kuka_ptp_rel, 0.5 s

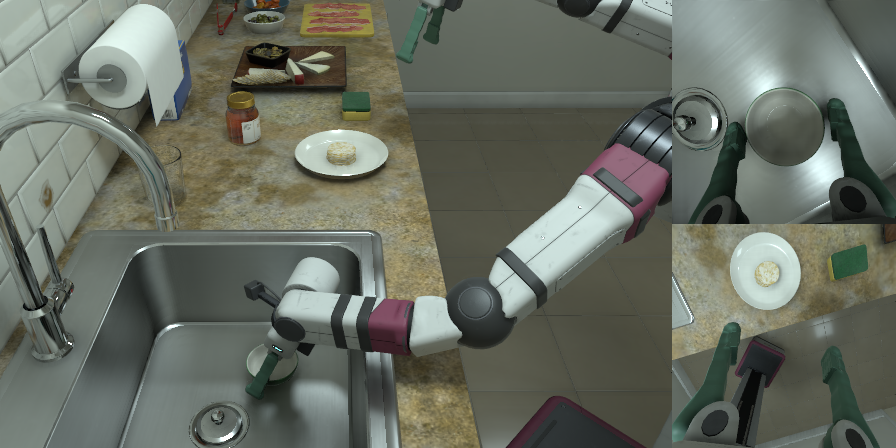R joints 107 -2 25 -159 109 -162, 541 89 1150, 24 6 -97, 25 -97 0, 100. L joints 11 58 54 -121 59 -4, 434 557 762, 34 14 -93, 39 -92 0, 100. Torso joints 716. Camera -111 947 1522, 58 -57 -58, -70 -71 0

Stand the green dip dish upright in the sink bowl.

R: PTP_REL {A1 -0.13, A2 -0.01, A3 0.30, A4 -0.01, A5 0.15, A6 0.04}
L: PTP_REL {A1 -5.12, A2 8.08, A3 12.63, A4 4.79, A5 4.98, A6 8.50}
